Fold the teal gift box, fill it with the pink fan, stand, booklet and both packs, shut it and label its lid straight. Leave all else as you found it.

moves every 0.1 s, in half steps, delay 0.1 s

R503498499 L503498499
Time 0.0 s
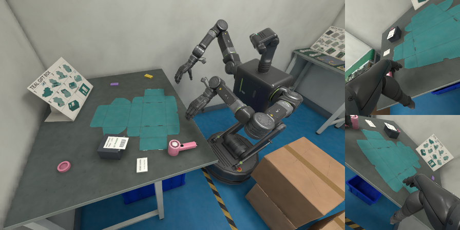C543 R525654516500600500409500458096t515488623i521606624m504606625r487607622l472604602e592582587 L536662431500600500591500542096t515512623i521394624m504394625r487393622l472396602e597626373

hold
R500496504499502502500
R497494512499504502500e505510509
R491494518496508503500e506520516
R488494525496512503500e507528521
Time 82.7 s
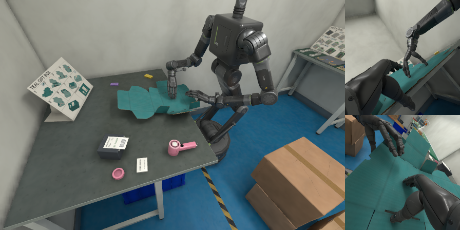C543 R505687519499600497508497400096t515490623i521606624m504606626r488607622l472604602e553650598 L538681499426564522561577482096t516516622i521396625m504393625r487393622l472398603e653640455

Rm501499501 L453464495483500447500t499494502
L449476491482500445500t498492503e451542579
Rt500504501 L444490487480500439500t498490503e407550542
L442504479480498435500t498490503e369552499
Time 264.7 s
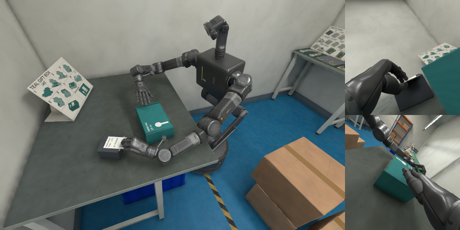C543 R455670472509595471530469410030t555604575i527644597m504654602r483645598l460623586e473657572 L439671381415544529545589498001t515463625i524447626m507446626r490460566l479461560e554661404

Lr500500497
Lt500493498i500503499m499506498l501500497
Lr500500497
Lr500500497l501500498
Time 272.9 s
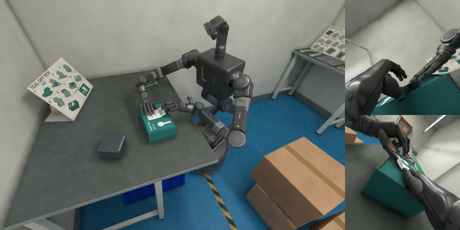C543 R462680456510594467531465412030t555604575i528643597m507653601r483645597l460623586e474664561 L489661442409539487537591516018t514472625i524440625m506439626r490460565l479460559e593674392

Rr498496504
Rm495493507 Lt500500501
Rm495493508 Lt499501501
Rm495492508 Lt499501501
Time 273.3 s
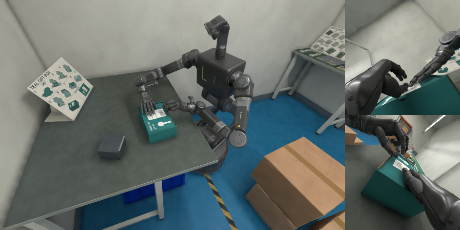C543 R463680456510594467531466411029t555604575i526643598m505653602r481644598l460623586e474664561 L490660442409539487537591517012t516467624i524440625m506439626r490460566l479461559e593673391

Rm495493508 L498500499
Ri498497503r500497503 L496500500
L496500500
Rm495493507
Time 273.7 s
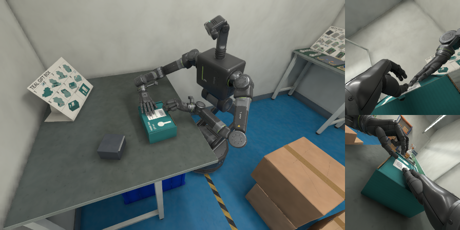C543 R463680456510594467531465411030t555604575i526643597m505654602r481644598l460623586e474664561 L490661442409539487537591516013t515467624i524440625m506439626r490460566l479461559e593674392

Ri499497503m495494506 L498500499
Rr500497504
Rm495493507
Rm495492508 Le495492496
Rr500497504 Le485476486
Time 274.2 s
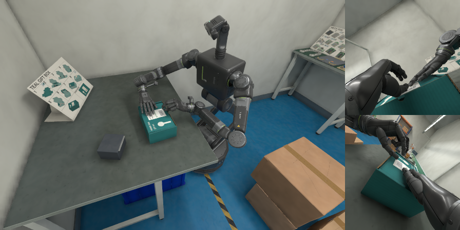C543 R462680456510594467531466411030t555604575i526643597m504654601r482645597l460623586e474664561 L489661442409539487537591516013t515467624i524440625m506439626r490460566l479461559e592673391

Rm496492508r500497503 Le477462478
Rr500496504 Le473456478
Ri500497504r500497503 Le472456480
hold
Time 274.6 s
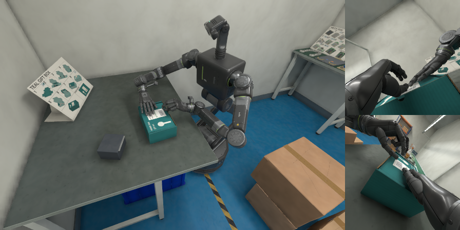C543 R462680456510594467531465411029t555604575i526642598m504653602r482644599l460623586e474664561 L489661442409539487537592516013t515467624i524440625m506439626r490460566l479461559e587665387

Ri500498503r500498501 Le490484493
Ri500498502r500498501
Rm497493507r500498501
Rr499498500
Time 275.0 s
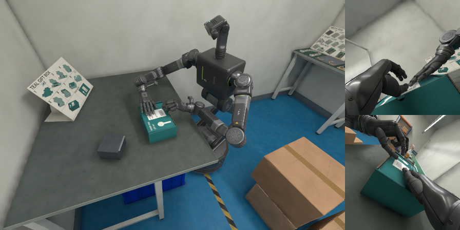C543 R462680456510594467531465411029t555604575i527643598m503653602r483644599l460623586e474664561 L489661442409539487537591517013t515467624i524440625m506439626r490460566l479461559e586663386

Ri499499501
R500512504 L501492498
R508498506r500497502 L504466497498500499500
R518484509509504500500m498492508r500500499 L508440488
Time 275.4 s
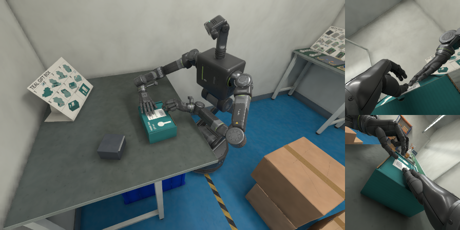C543 R462680456510594467531466411030t555604575i526643597m503654601r482644597l460623586e474663561 L489660442409539487537591517013t515467624i524440625m506439626r490460566l479461559e586662386

R530474512 L517434459500500496500
R539470516i501501499r500501500 L524440427503500495500
R552474521m502496503r500501501 L530446406503500495500
R556484522502502501500m503505496 L531452399503502495500
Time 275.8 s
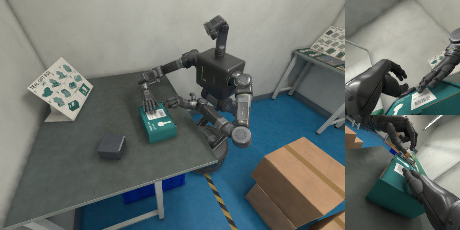C543 R468676459509595470529469410026t555604575i526642598m501646609r482644597l460623586e474661565 L493648432410542487540590517013t515467624i524440625m506439626r490460566l479461559e597650378

R547498518i500501499m503506494 L532454396503502493500
R530510512m502506494 L531454395503502493500
R514520507 L530456397503500493500
R505526504m500502498 L525458406503500495500
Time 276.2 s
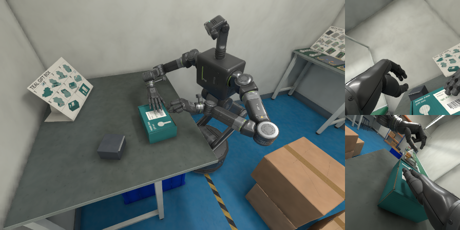C543 R476676462509595470528469409029t555604575i527644597m504652603r482645597l460623586e476662570 L499639411412547490544588518013t515467624i524440625m506439626r490460566l479461559e619636375

R501526503 L518472444
R500522500 L508488479
R500516500
R501504503
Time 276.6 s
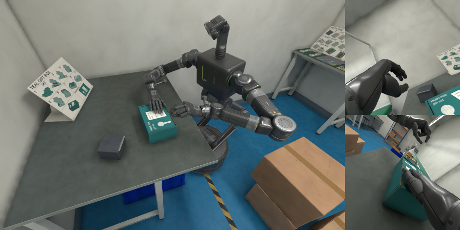C543 R476680462509595470528468409031t555604575i527644596m504655600r482646596l460623586e477664570 L502634401413548490546587519013t515467624i524440625m506439626r490460566l479461559e626632376

R501480503i501500500m500497503
R499454506m500497504
R494432522i500499501m500498502
R489426546
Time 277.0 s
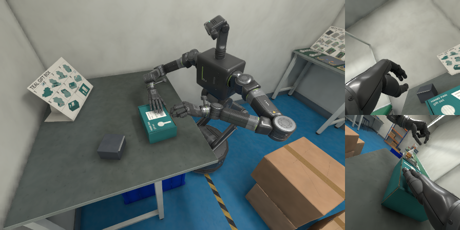C543 R476675462509595470528469409030t555604575i527644596m504653603r482645597l460623586e475661571 L502635401413548490546587519013t515467624i524440625m506439626r490460566l479461559e626632376

R482432574m500501499
R473442593m500501499
R471446602
R470446603
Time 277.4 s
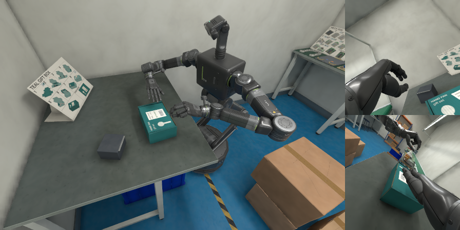C543 R472662478509595470528469409030t555604575i527643597m504653602r482645597l460623586e477652584 L502635401413548490546587519013t515467624i524440625m506439626r490460566l479461559e626632376

R471446602
R475450594e529446569
R485468559e518462542
hold
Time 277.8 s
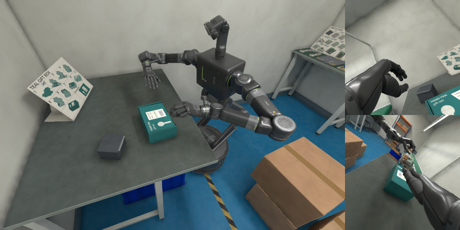C543 R466652497509595470528469409030t555604575i527643597m504653602r482645597l460623586e482643597 L502635401413548490546587519013t515467624i524440625m506439626r490460566l479461559e626632376

hold
hold
hold
R501498503 L504498502
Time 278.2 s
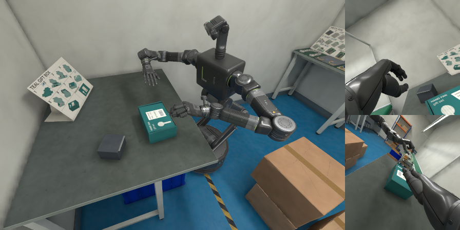C543 R466652498509595470528469409030t555604575i527643597m504653602r482645597l460623586e482643597 L502635401413548490546587519013t515467624i524440625m506439626r490460566l479461559e626632376

L505498503
L505498503
hold
hold
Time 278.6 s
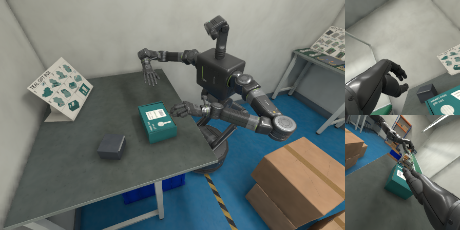C543 R466652498509595470528469409030t555604575i527643597m504653602r482645597l460623586e482642597 L502635401413548490546587519013t515467624i524440625m506439626r490460566l479461559e626632376

hold
Lt500503501i500495502m500499500
Lt499515503i500482504m500489502r500502507l500500502
Lt499531502i499468502m499478503r499495533l501502521
Lt500536499i498466498m498465501r496464553l498483544
Lt501531496i497473496m498466498r498438546l493448544
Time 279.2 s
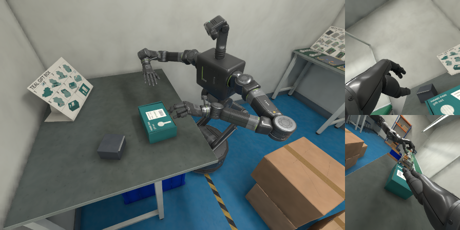C543 R466652498509595470528469409030t555604575i527643597m504653602r482645597l460623586e482642597 L502635401413548490546587519066t514494627i523410628m505417629r489455600l480462582e626632376

Li498484496r499444523l490437523
Li499493498m499489497r500466503l495457502
Lr500485498l499479493
Ll501492496
